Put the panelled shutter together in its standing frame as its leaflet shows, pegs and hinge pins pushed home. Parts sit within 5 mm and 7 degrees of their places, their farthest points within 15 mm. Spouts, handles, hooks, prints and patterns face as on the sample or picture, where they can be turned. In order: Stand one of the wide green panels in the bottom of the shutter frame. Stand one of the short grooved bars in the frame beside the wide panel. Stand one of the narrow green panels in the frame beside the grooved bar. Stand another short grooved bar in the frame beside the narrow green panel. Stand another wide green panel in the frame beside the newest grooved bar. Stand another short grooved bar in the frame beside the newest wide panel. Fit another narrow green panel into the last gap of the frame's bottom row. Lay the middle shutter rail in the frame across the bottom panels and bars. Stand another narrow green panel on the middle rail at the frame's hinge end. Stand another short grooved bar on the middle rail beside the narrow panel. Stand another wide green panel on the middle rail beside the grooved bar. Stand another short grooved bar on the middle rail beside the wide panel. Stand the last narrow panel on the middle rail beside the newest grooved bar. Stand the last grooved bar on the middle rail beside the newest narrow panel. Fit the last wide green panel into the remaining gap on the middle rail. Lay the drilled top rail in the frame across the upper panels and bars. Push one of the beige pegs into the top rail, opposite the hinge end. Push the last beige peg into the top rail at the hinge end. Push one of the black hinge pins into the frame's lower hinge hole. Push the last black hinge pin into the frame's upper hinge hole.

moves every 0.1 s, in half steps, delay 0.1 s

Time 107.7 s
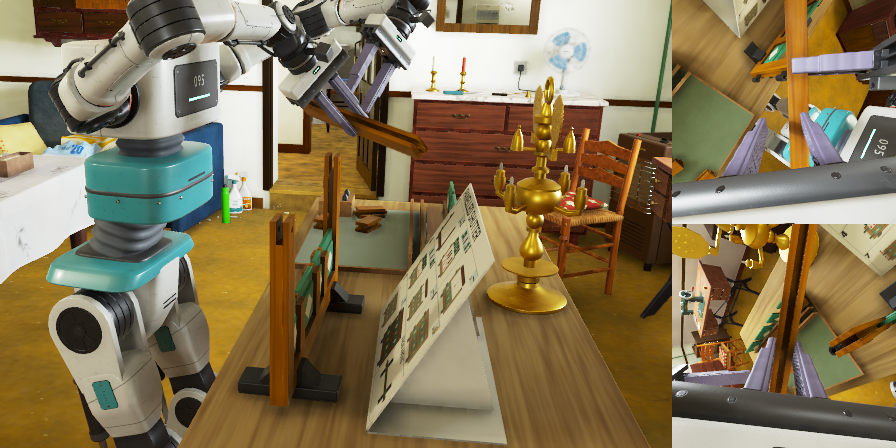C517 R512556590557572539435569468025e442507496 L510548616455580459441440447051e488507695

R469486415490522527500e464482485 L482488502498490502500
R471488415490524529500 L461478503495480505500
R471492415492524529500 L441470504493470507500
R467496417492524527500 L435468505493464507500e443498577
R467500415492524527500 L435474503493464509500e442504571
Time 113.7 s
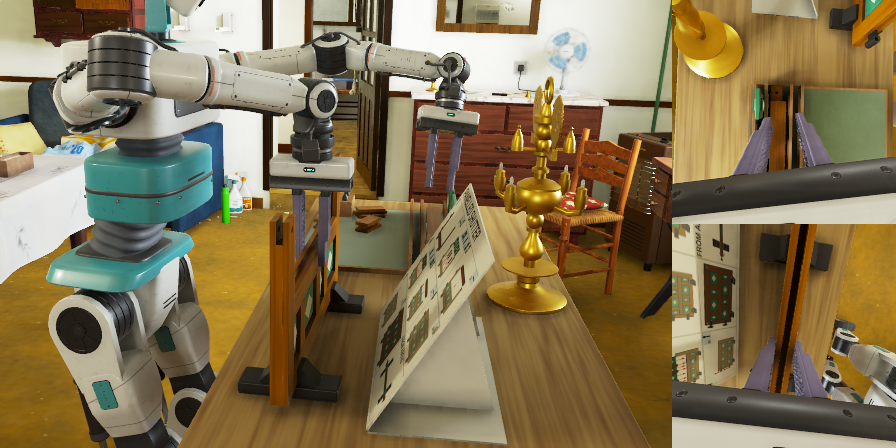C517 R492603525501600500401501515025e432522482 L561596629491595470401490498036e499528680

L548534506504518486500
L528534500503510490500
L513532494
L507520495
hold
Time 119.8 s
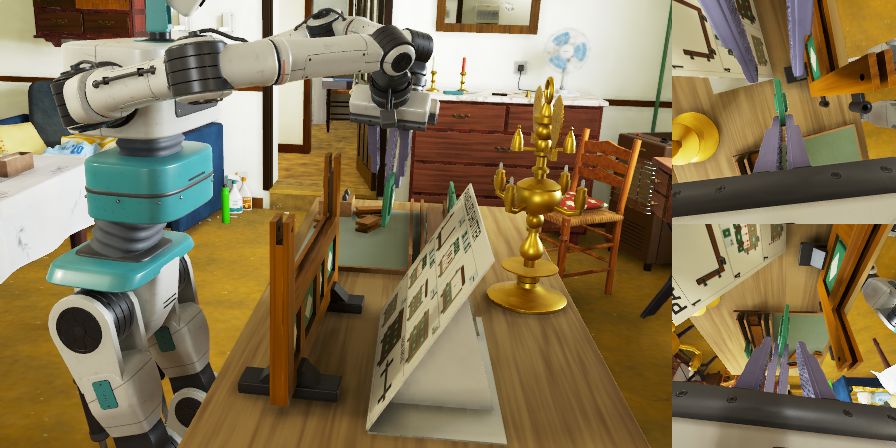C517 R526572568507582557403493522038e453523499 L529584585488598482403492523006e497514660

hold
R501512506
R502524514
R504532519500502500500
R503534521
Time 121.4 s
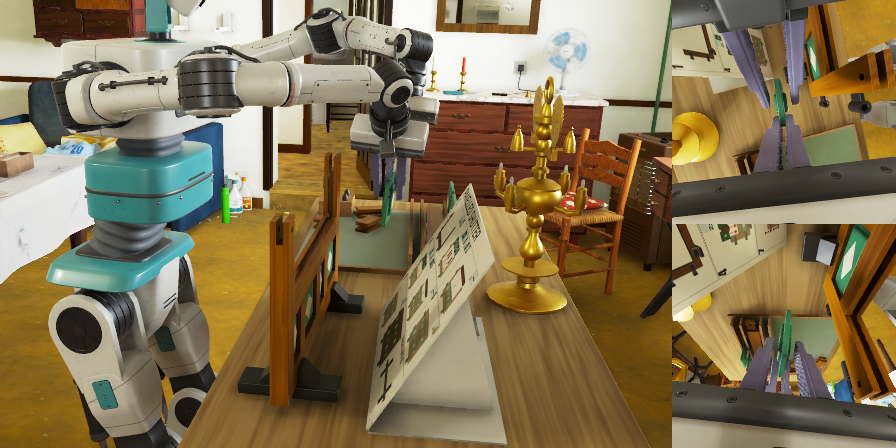C517 R527585577508582557403493523021e457529501 L529584585488598482403492523006e497514660

L500500500
hold
L500500500500500500529
hold
hold
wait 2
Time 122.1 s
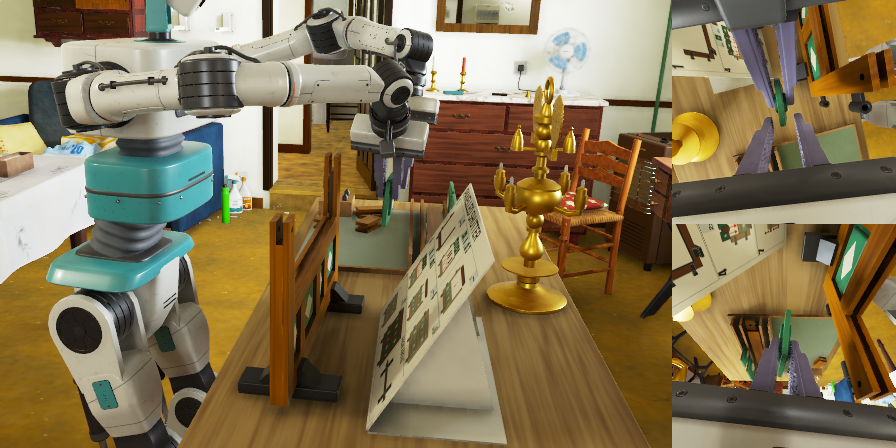C517 R527585577508582557403493523016e457529501 L529584585488598482403493523035e497514660

hold
L500498500
L502484502
R498498500 L503468506
R491484495 L504458513
R481466489 L505458521500502500516
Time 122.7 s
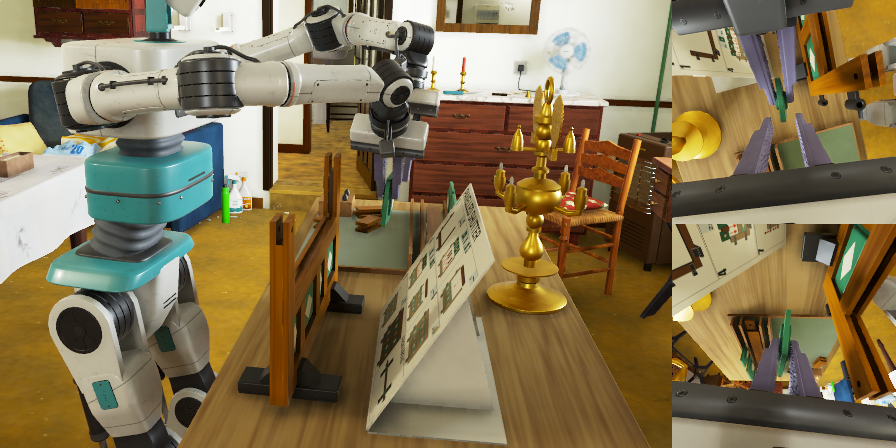C517 R527585576508582557403493523016e456529501 L530579586488598482403492523035e496512660

R466444483500498500500 L503480539498504500500
R454424480498496500500 L500508559498506498500
R447414477496496497500 L498526578498506498500
R445410475 L496536590498508500500
R445410475498496500500 L498540594498510502500e491516586
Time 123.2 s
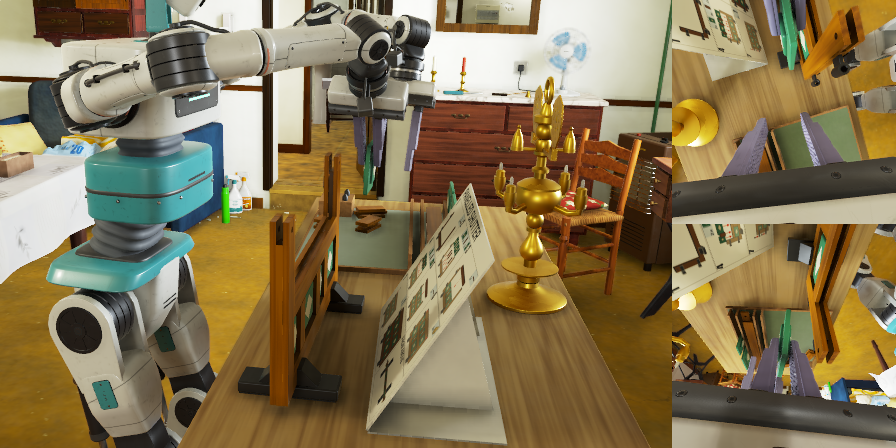C517 R516566571509583555403495522016e448521495 L530579601489598481404494528051e495511674

R447412475498496500500 L498542594498510500500e485516585
R449420475498496500500 L496540594496508499500e481520584
R451432477498496500500 L496540594496508499500
R458464480498496500500 L498540594498508500500
R468498484498496498500 L496540594498510500500
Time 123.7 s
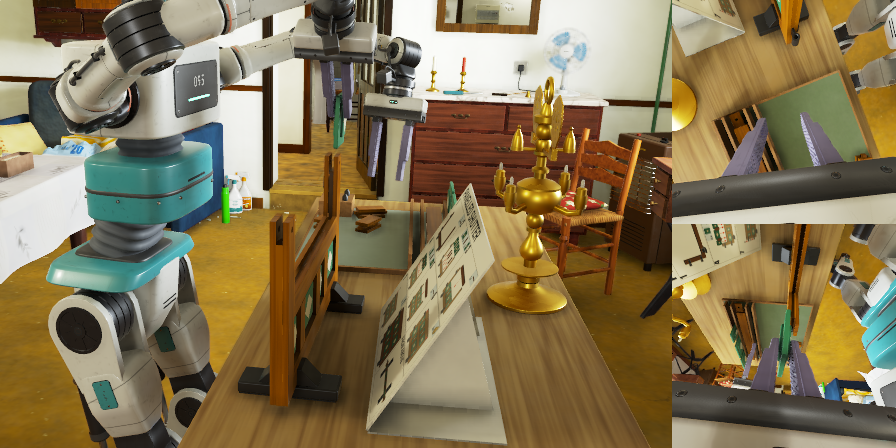C517 R502545564508584554402497519016e437512489 L529590627488597478407496536051e491517698

R477542489498496500500 L496542594498510500500
R487576492496498499500 L498542594498508500500
R496596497498498498500e488530482 L498540594498508500500e465524554
R500602500498498498500 L498540594498510500500e463524550
R501594504498498498500 L496540594498510500500e464528546
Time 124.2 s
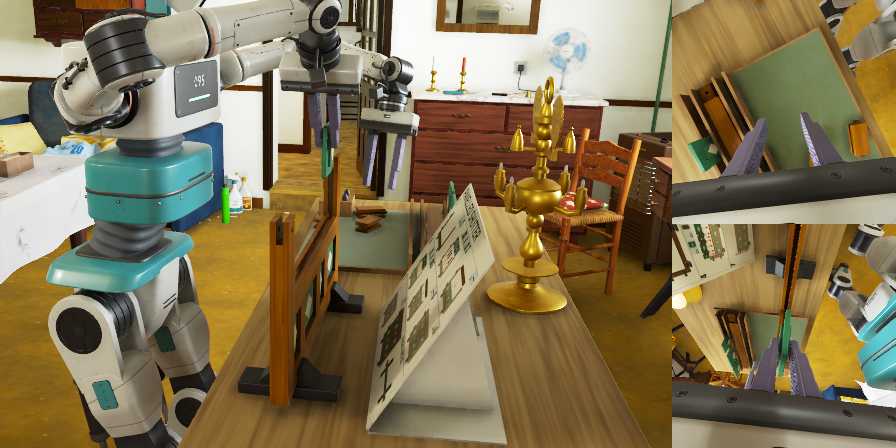C517 R497562562508585553401499516016e432517484 L528601654487596476410498544051e481525716

R503580510 L496540594498508500500e464522540
R502556512498498500500 L498540593498508500500e465524536
R500534512 L498538589498508500500e470522528
R501516508 L496538572500506500500
L497534550500504498500
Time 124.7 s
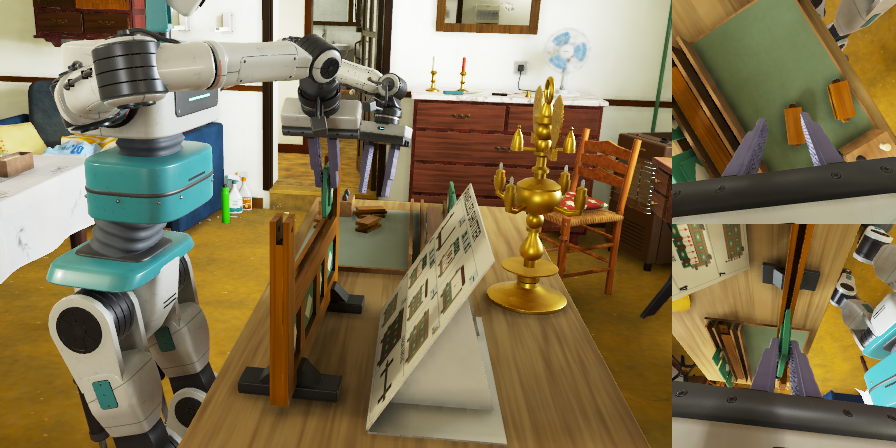C517 R498578565508585551401500515016e434523483 L526612679485596475414500551051e471532727

L495532524
R500500500 L496528503500502500500
R500500500 L498516498
L500504498
hold
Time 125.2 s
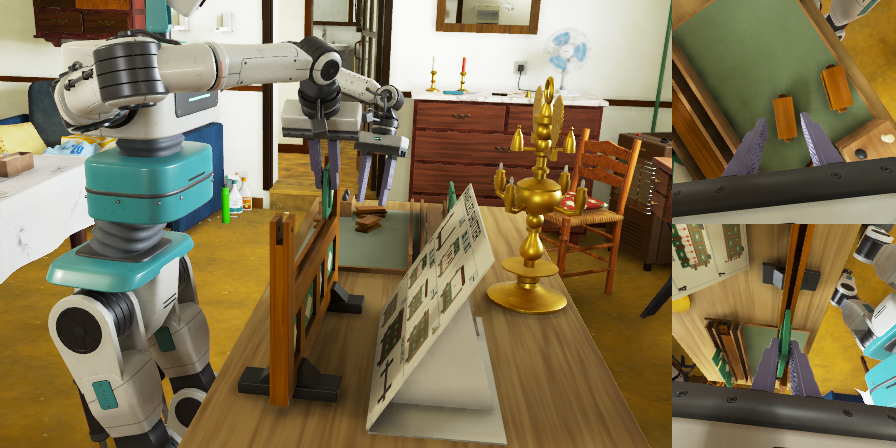C517 R498579565508585552401500515016e434523483 L526619683485596475415500553051e469535729

hold
R500506500 L498512498
R500512500 L495526493
R500516500 L491538489
R500518502 L491544489500498500500
R501514506 L493542489
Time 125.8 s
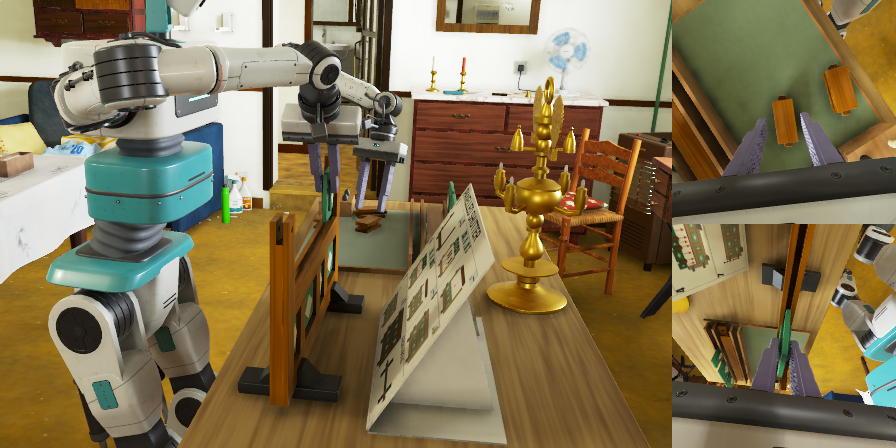C517 R498581565508585552401500515016e434524483 L524624682485596475415500553051e470536728

R502510512 L493536491
R502506516 L495528493
R502502514 L497520496
R501502508 L498510498
R499502504 L500504500
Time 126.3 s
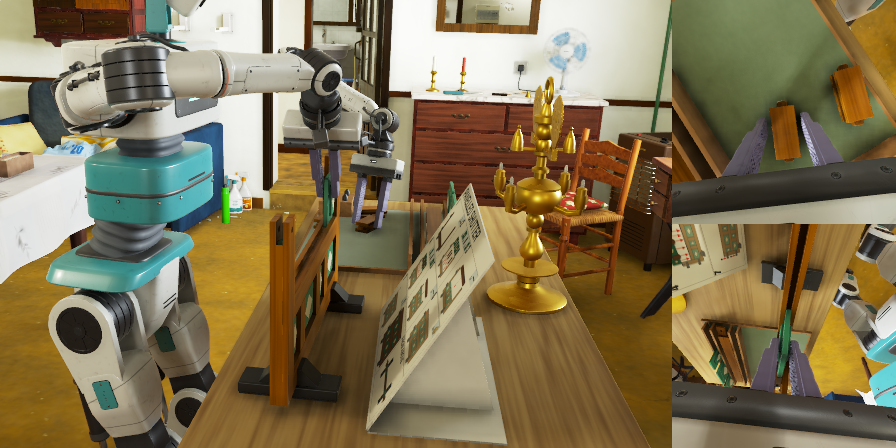C517 R498583567508586551401500515016e436525484 L523633679485596475415500552051e472539727

R499502504
R499502504
hold
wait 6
R499500504500500500531 L502500502500500500460
L502500502500500500460
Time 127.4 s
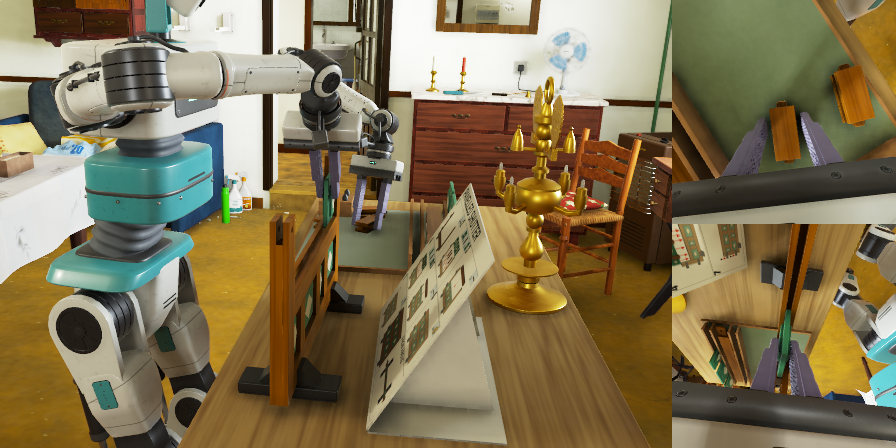C517 R498584567508585552401500515016e436525484 L523633679485596475415500552051e472539727

L500500500500500500460
hold
L500500500500500500465
hold
R499492496 L500492500
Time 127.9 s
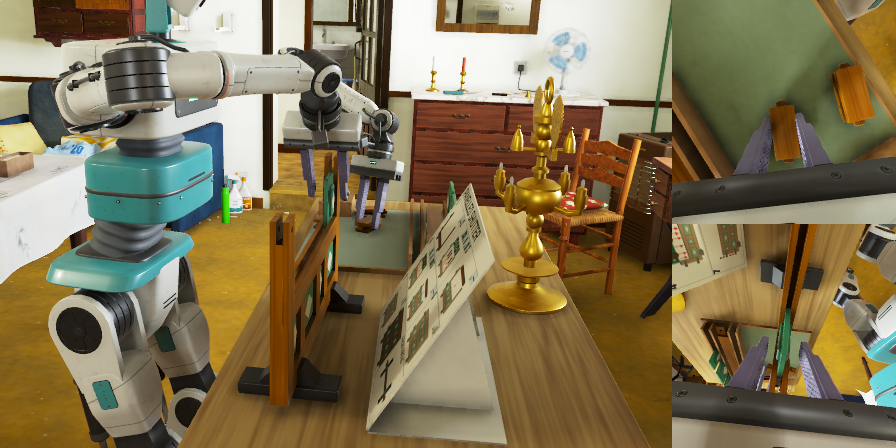C517 R498584568508585552401500515047e436525484 L523633679485596475415500552035e472539727

R498478486 L500474500
R497462477 L499454496
R494450469 L495440491497500504500
R495446477501496496500 L491436475490500511500e503480496
R498450498499492492500 L482438451483500518500
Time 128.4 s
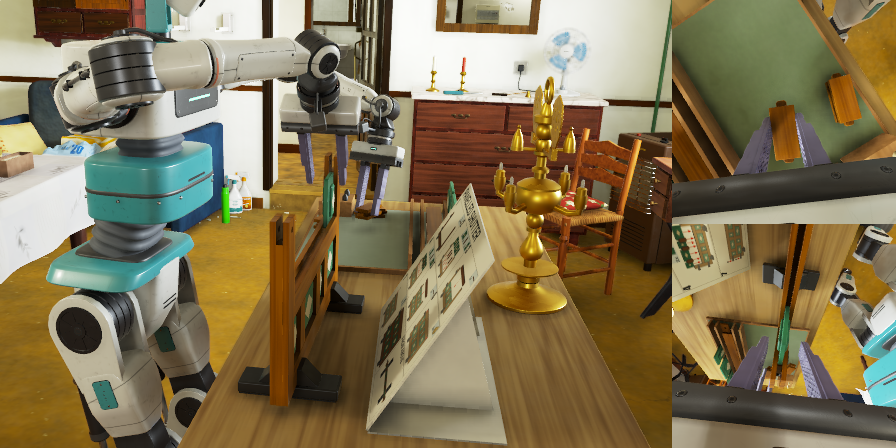C517 R497574563508585552401501515047e433523482 L522623678483595473415500552035e470537729

R503454523498484488500 L479438433479500523500
R505452541498476484500 L476436426476500527500
R505450551497472479500 L474436424476500527500
R507450555497472477500 L472434422474498527500
R506452557497472477500 L472434422474498527500
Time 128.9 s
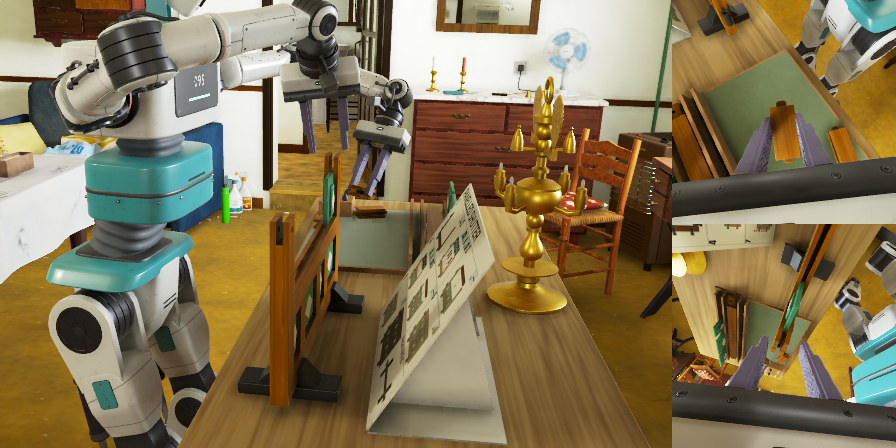C517 R498561572511585552401516495047e435518486 L516605659463581455416491553035e475534724

R506454557497470477500 L474432424474498527500e523494477
R506462559497470477500 L476432424474500527500
R506474563497472477500 L476432424474500527500
R505486565499472478500 L476432424474498529500
R507498568499470478500 L476430424474498529500
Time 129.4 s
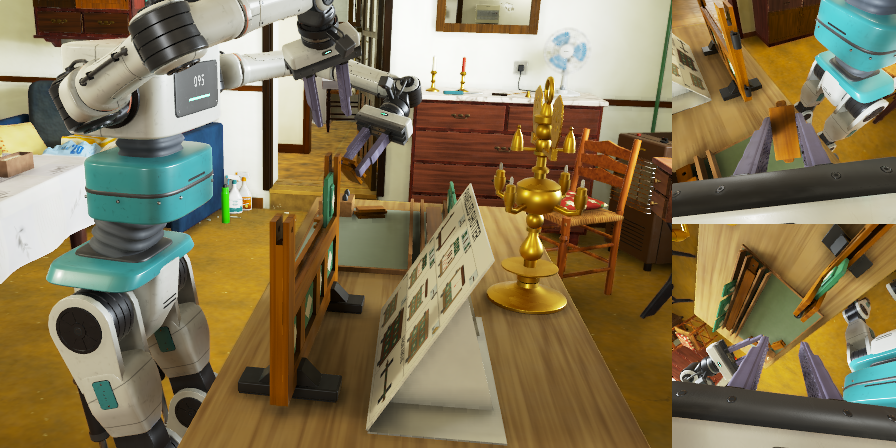C517 R500551588515584553412536468047e444512494 L509586637446556438419483555035e482534718

R507508570497470475500 L479434429476498525500
R506514573497472475500 L480438435479498523500
R505516569499474480500e529496536 L485450448481500520500e511502481
R505518557498478484500 L491466464486500514500
R506520543500486488500 L494482481493498507500
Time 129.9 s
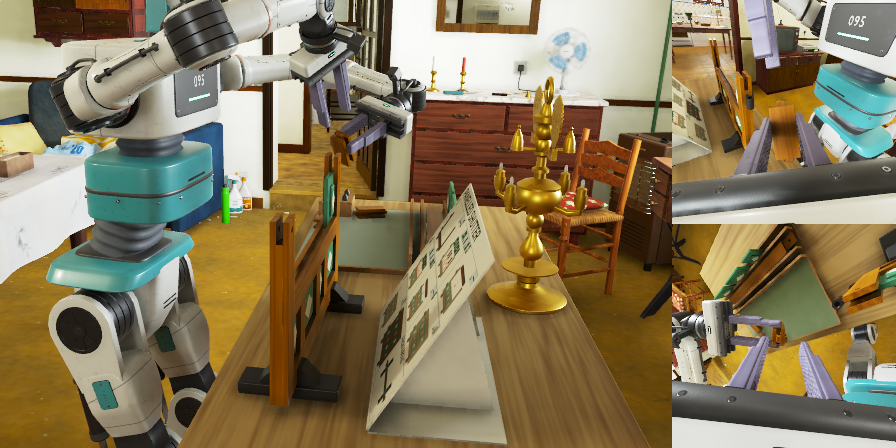C517 R501554607517582555433551445047e453511505 L504570620437530429423477559035e486536712

R506522531501492494500 L497494494
R504518519
R503508506500500498500 L500500500
hold
hold
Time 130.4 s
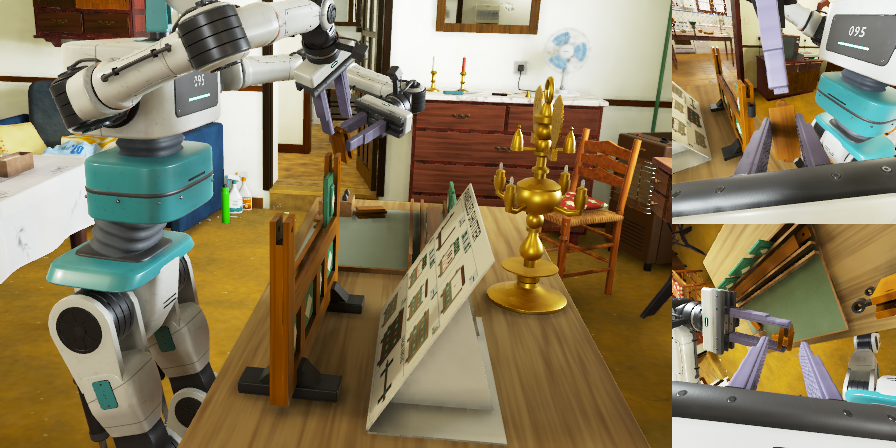C517 R502558613518581556439554442047e457513509 L504568619437527428422476559035e487536711

R501508504
R503520510
R504528517
R506530519
R508530519
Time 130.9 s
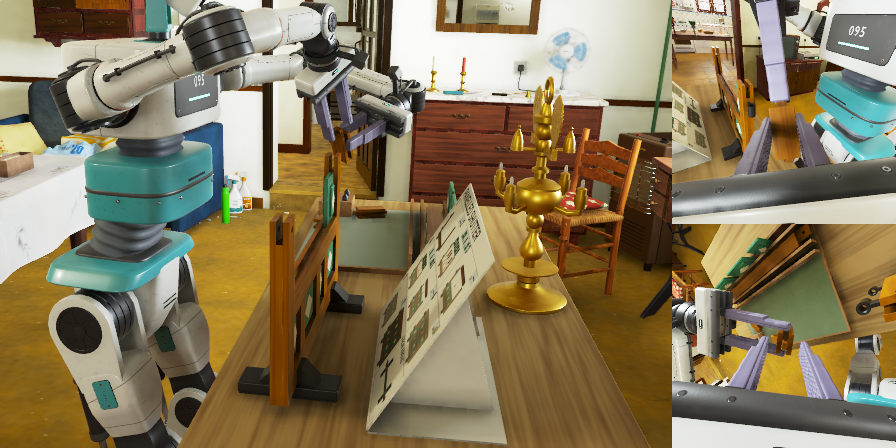C517 R503562616518581556439554442047e458514510 L503568619437528428422476559035e487536711

R506532519
R506526515
R505518511500498502500
R503510506
R500504502500500500500
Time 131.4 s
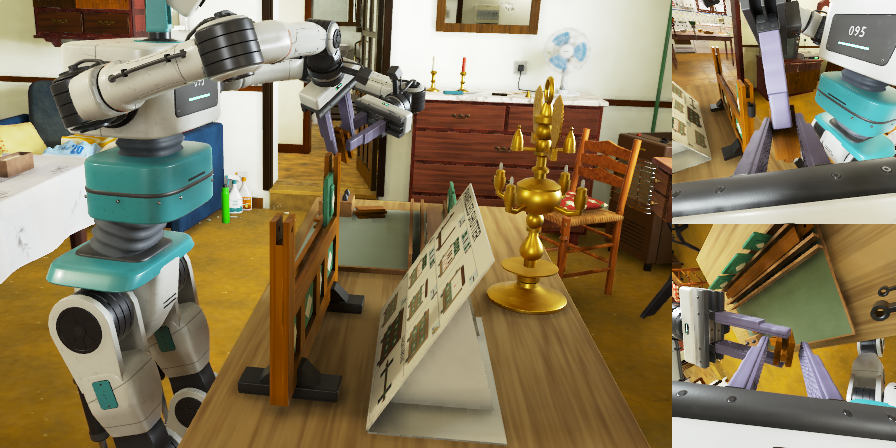C517 R505569620517581556439553441047e461517514 L503568619437528428422476559035e487536711

hold
R500498498500500500460
R502500500500500500460
R500500500500500500460
R498500500500500500460
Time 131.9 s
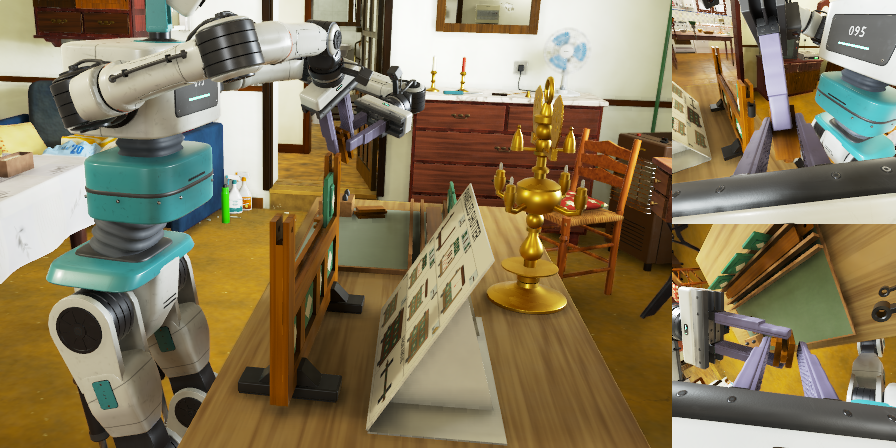C517 R505569620517581556439553441030e461517514 L504568619437528428422476559035e487536711

hold
R500500500
L502500500500500500517
hold
hold
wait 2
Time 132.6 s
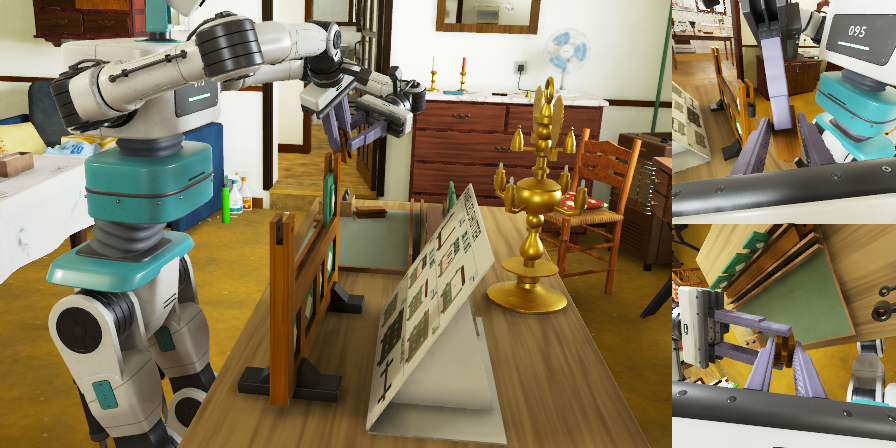C517 R505569620517581556439553441024e461517514 L504568618437528428423476559051e487536711

hold
L502498502
L510494513
R498498500500502500500 L523490525500500500484
R488490500498506502500 L533490539
R474478501495510505500 L538492551502500498500
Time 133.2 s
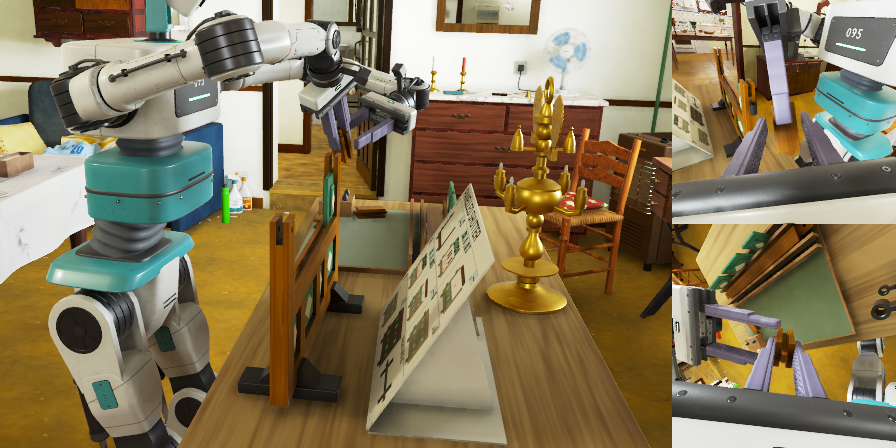C517 R504569620518581555438553442024e461516514 L507567623437528428422476559052e487536711

R456466494493518509500 L534508565513496494500
R444460482488524513500 L528524576522490489500e483484524
R442464464486528514500 L525536584526488485500e471478533
R449474447486528514500 L527542588530488484500
R462488424486528514500 L528544591530488484500
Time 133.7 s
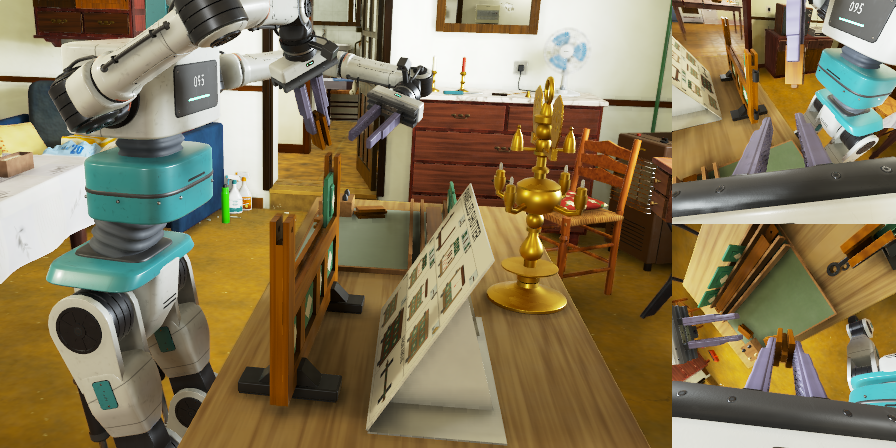C517 R491560614520588543422541452024e455504514 L516572643445545429416475548036e483533715

R470500407486528516500 L528542591530488484500
R475506398486528516500 L533540589531488482500
R478510392486528516500 L539540586533488482500
R478510392486528516500 L550540581532488484500
R478512392486528514500 L558538578530488484500e505488493
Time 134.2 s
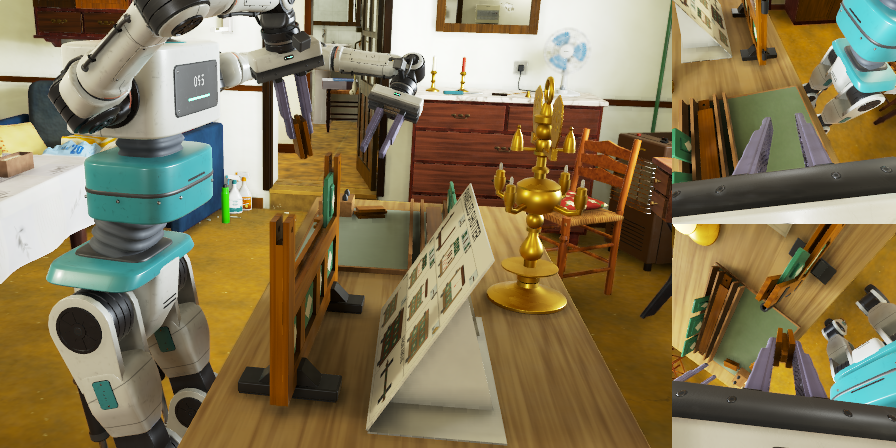C517 R484560588517595527407524472024e443500503 L525584668463572441407477530036e477531722

R478512390486528514500 L565536573531488482500e510484487
R480512394486528516500 L571534570531486482500e519488480
R492518408486528516500 L576532569532486484500
R512530423484528514500e493502493 L578534569532488484500
R537544446484528514500e520500513 L578534569531488482500
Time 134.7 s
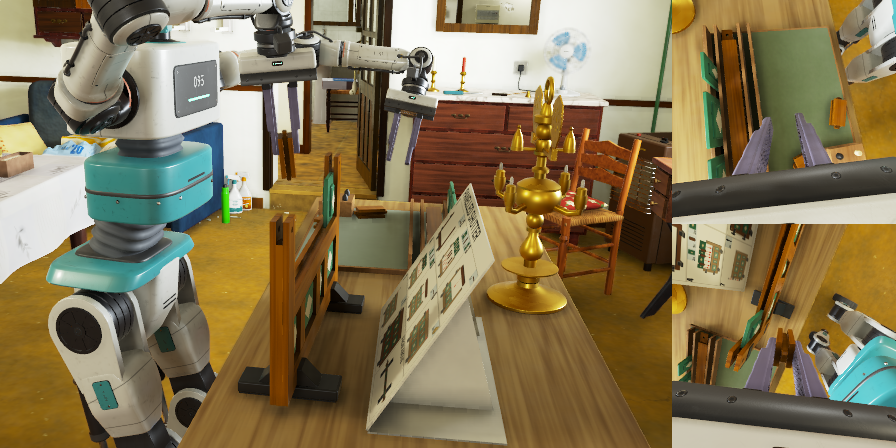C517 R480564561508599511400509496024e432503491 L544593688481590461402485512036e481529717

R555554467486526512500e545504528 L576532569531488482500
R559554484489520511500 L572530566528488484500
R555548495493514505500 L565526557526490485500
R542536502496508501500 L547518541520492488500
R528522504 L531512524513494492500
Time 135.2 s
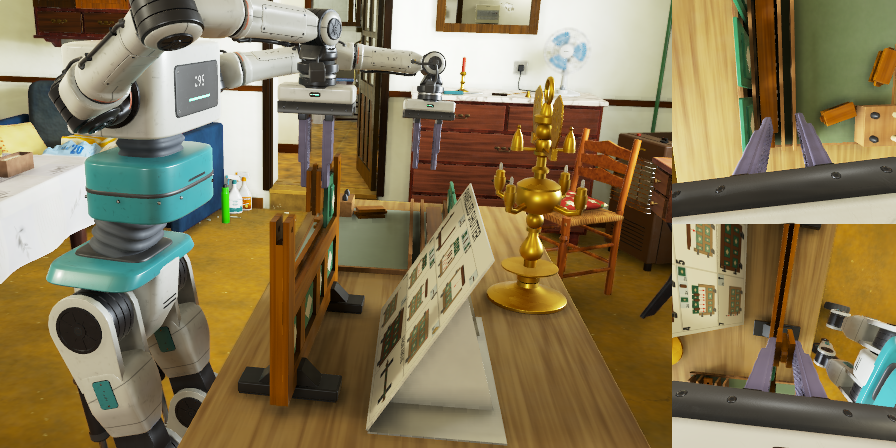C517 R494578554499600500401499515024e442504498 L562601706497599485400497500036e489530707

R512510504 L516506514
hold
R500500500
hold
R502500502
R503504506
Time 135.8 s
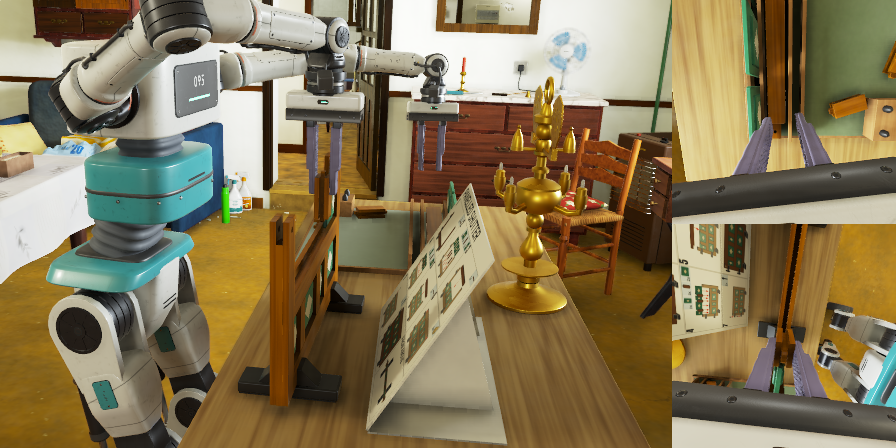C517 R496580555500600500401500515024e445506500 L565602708500599489400500498036e491531704

R505508511502500498500
R506508515
R504506517
R502508512
R501514508
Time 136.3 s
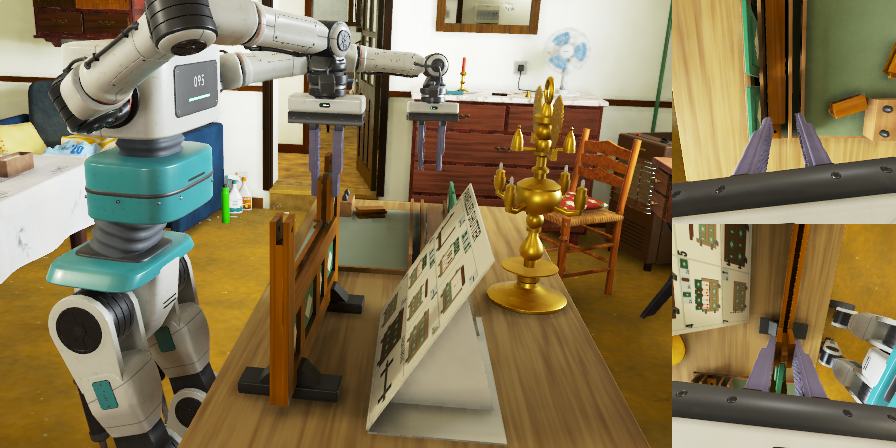C517 R497582558500600501401500515024e447506502 L565602708500599489400500498036e491531704

R499518504
R499520504
R498520502
R498518502
R498518502
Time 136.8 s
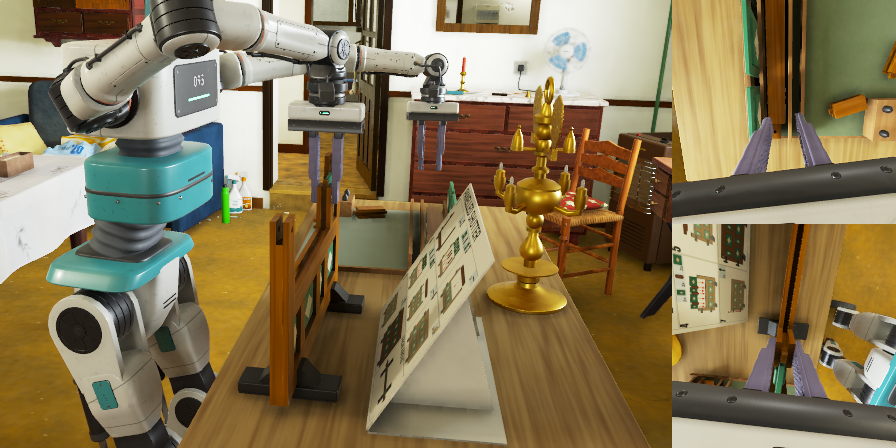C517 R497585559501600500401501515024e448507502 L565602708500599489400500498036e491531704

hold
hold
R500508502
R500500500500500502523
hold
R500498502
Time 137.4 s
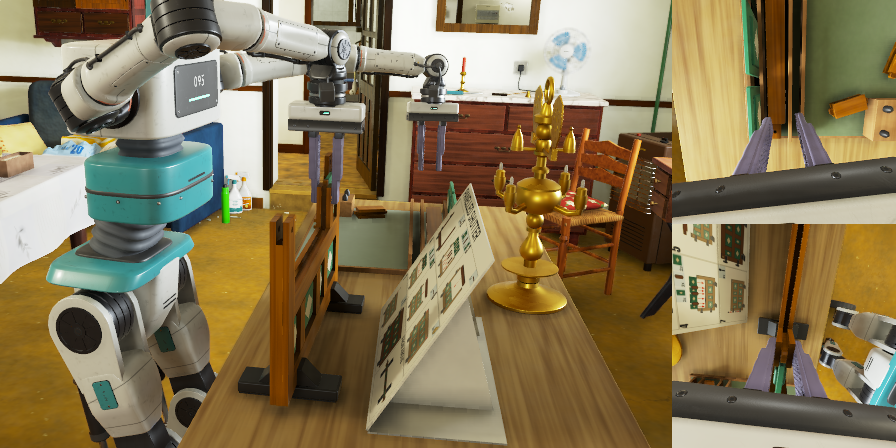C517 R497585559500600500401500516024e448507502 L565602708500599489400500498036e491532704

hold
hold
R500500498
R500498498
R500484500
R500466500
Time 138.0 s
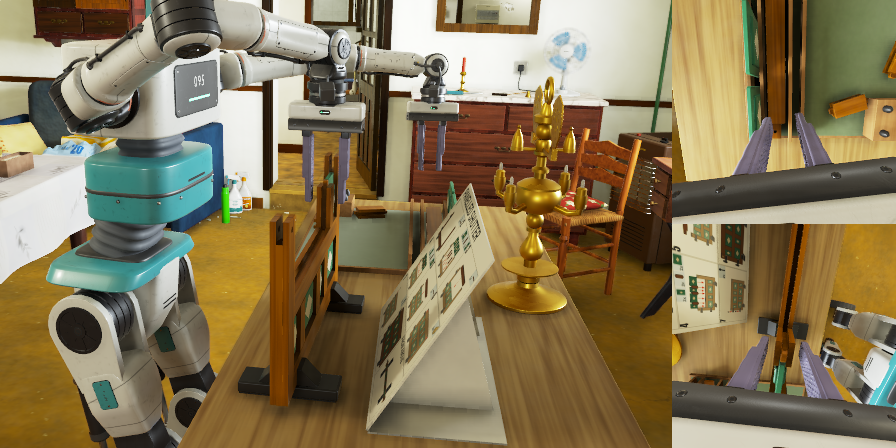C517 R497585559500600500401500515047e448507502 L565602708500599489400500498036e491531704

R502448502502500498500
R507438507506498499500
R521434521514494500500
R538436535523490497491
R549436545529490496500
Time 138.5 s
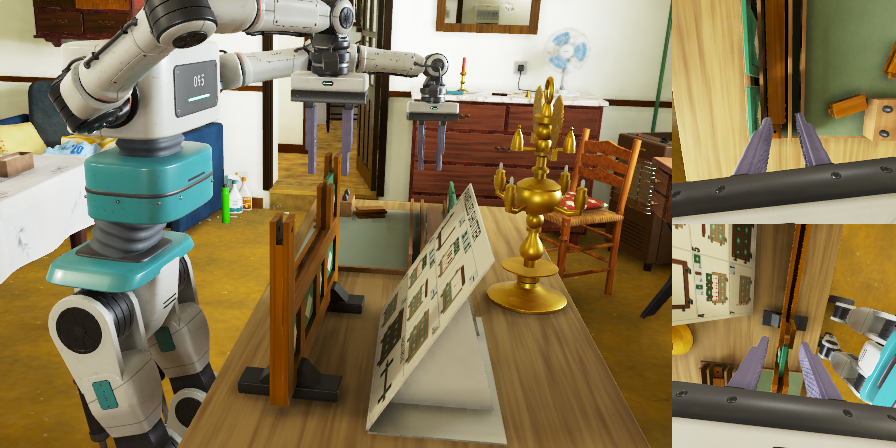C517 R499570561501600506401500513047e447504503 L565602708500599489400500498036e491531704

R554434552531488496500
R557440556533488496500
R561448559533488494500
R565460559533488494500
R565470561533488494500
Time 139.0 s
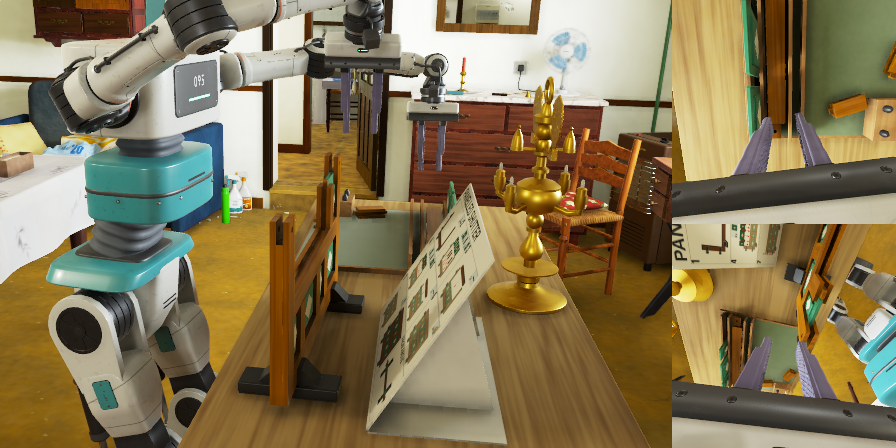C517 R514553575502594535400501502038e453507509 L565602708500599489400500498036e491531704

R557482554527490496500
R545490544521494497500
R526504532512496498500
R511514522
R503512510
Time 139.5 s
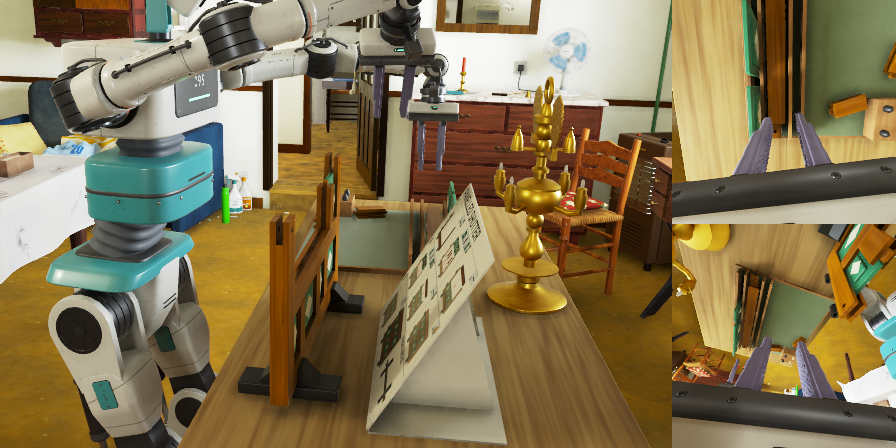C517 R527549589500584554400504494038e462513519 L565602708500599489400500498036e491531704

hold
hold
hold
B500500499
B500500489
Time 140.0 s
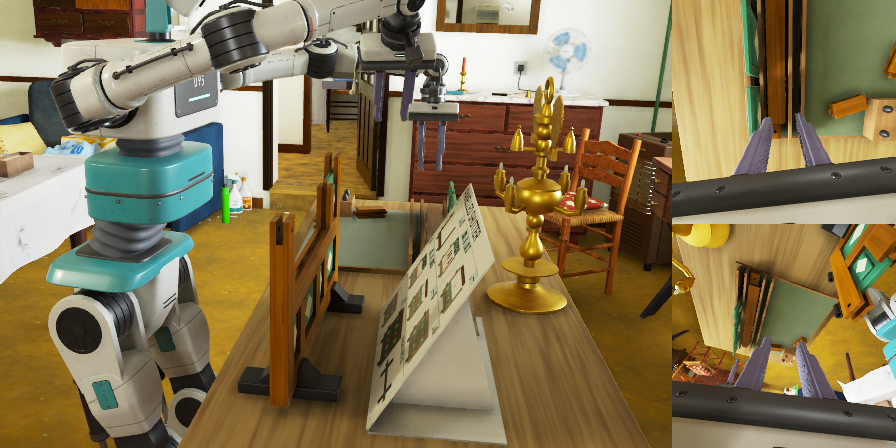C517 R527551590500584555400504494038e463514520 L565602708500599489400500498036e491531704

B500500472
R501500496 L501498496 B500500457
L501498494 B500500453
B500500461
B500500478
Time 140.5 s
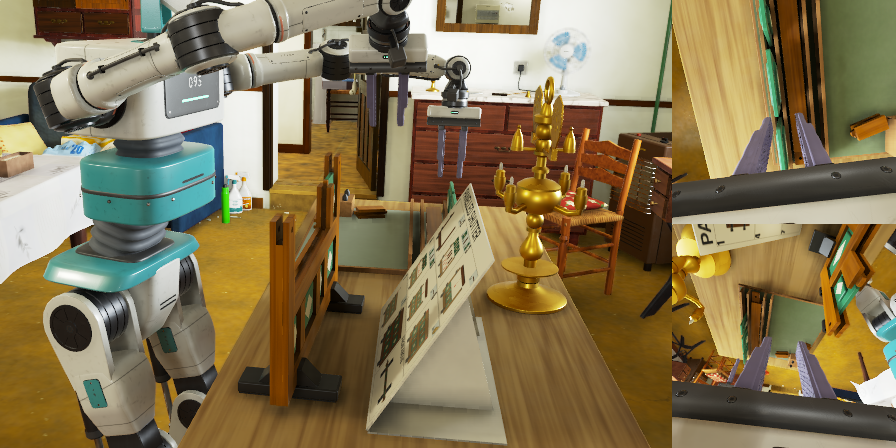C517 R524551573507584554400504507038e452514513 L576602685498599489401500511036e501531693

R499500504500500500500
R501500504 L499502506
hold
R500500500
hold
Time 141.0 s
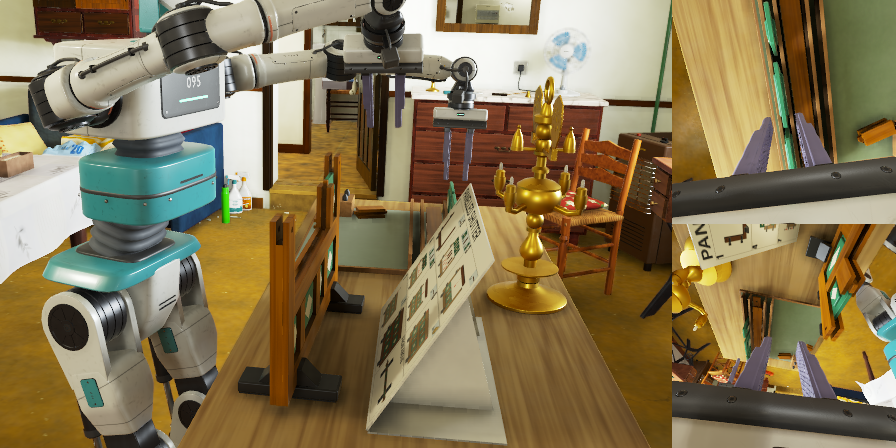C517 R523551571509584554401504509038e448514511 L578602682498599489401500513036e504531689

hold
hold
L499508504
L497516508
L497522506
L500522500
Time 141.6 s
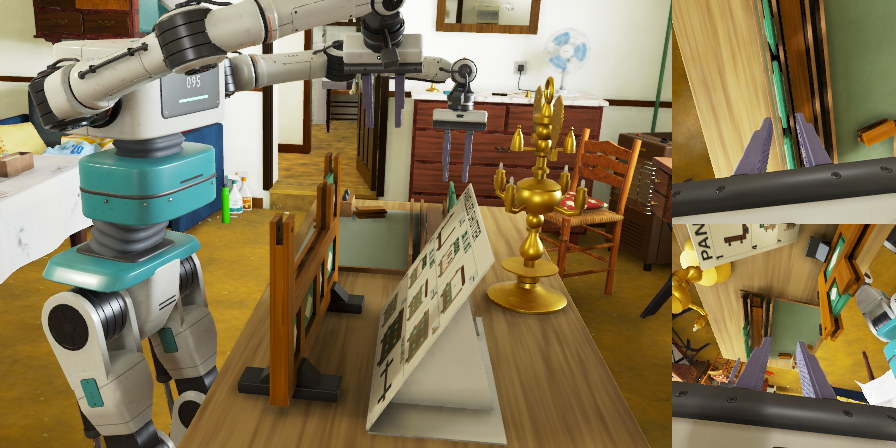C517 R523551571509584554401504509038e448514511 L577603683498599489401500513036e504532690

L500514498
hold
hold
L500500500
L500504500500498498500
L500518498502498498500
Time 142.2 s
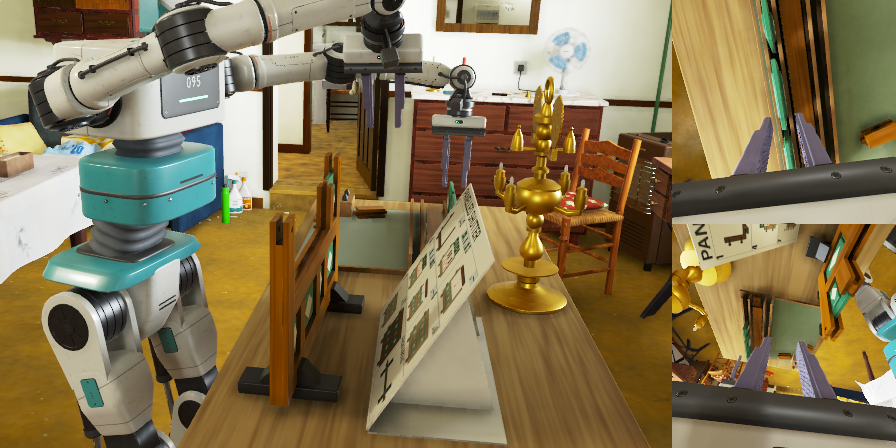C517 R523551571509584554401504509038e448514511 L577607683498599489401500513036e504533691

L501534496502498498500
L501548492
L501550494
L501542496
L500530498
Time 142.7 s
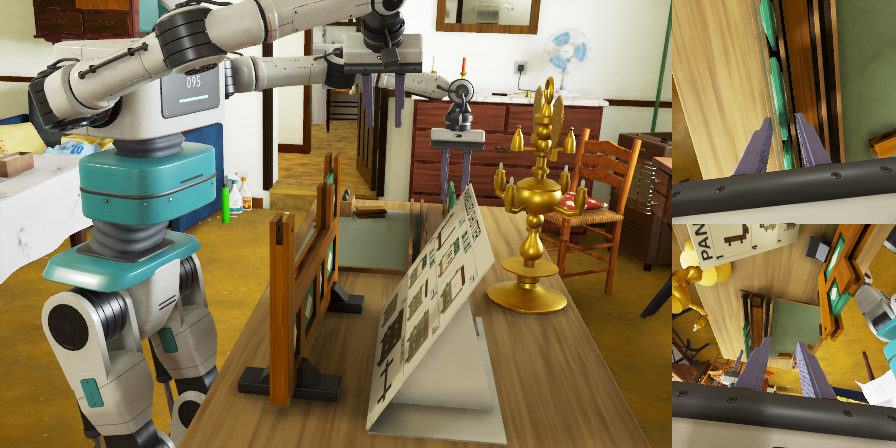C517 R523551571509584554401504509038e448514511 L577616681499599490401501511036e504537691

L500514498
hold
hold
hold
L500500500500500500464
hold
